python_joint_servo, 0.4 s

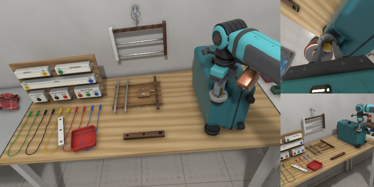R joints 6 -5 96 0 89 149, 600 -58 1045, 0 0 -100, 42 -91 0, 33. Camera 160 393 1570, 72 -22 -66, -39 -91 -12
arm.servo_j([0.106, -0.092, 1.681, -0.003, 1.547, 2.604])
arm.gripper.move(0.033)

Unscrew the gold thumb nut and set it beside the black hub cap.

arm.servo_j([0.108, -0.092, 1.681, -0.003, 1.548, 2.602])
arm.gripper.move(0.000)
